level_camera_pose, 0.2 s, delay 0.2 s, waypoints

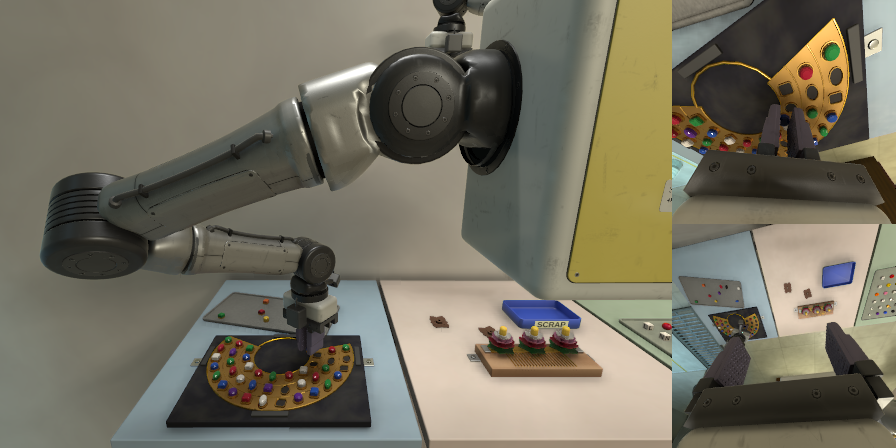R 254 -112 871, 0 100 0, 100 0 2, 94. L -47 397 600, 0 100 1, 80 0 -60, 13. Camera 456, 0 25 97, 100 -1 0
R563472468500600500600500502094 L488599400500600501580500440013

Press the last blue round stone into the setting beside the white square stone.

L490603398500600500581500442000
